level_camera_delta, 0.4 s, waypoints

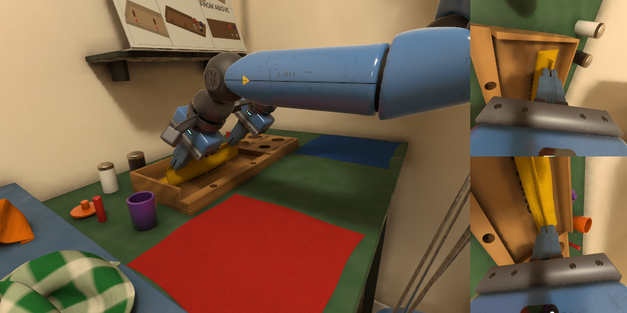R -15 177 649, -53 75 40, -59 -67 45, 2. L -130 177 498, -53 75 40, -59 -67 46, 2. Base. Camera 249, -2 33 94, 100 6 0

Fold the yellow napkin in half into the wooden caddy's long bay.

R518521486500500500498 L518521486500500499499 B500500500
